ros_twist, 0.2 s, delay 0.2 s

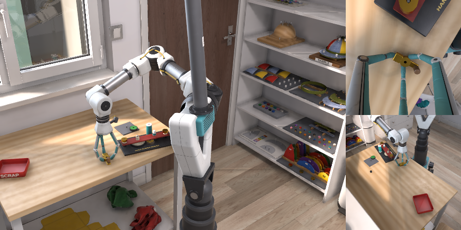R 510 -79 792, 0 0 -100, -74 67 0, 42, tips 0 -36 199, 20 12 200, -20 11 200. Base. Camera -387 1155 1854, 36 -80 -49, -91 -41 1

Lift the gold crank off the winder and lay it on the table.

twist: {linear: {x: 0.004, y: 0.000, z: 0.103}, angular: {x: 0.00, y: 0.00, z: 0.00}}
gripper: {position: 0.065}
thumb: {thumb_x: 0.000, thumb_y: -0.049, thumb_z: 0.000}
index: {index_x: 0.069, index_y: 0.040, index_z: 0.000}
middle: {middle_x: -0.069, middle_y: 0.043, middle_z: 0.000}
cmd_vel: {linear: {x: 0.000, y: 0.000}, angular: {z: 0.00}}
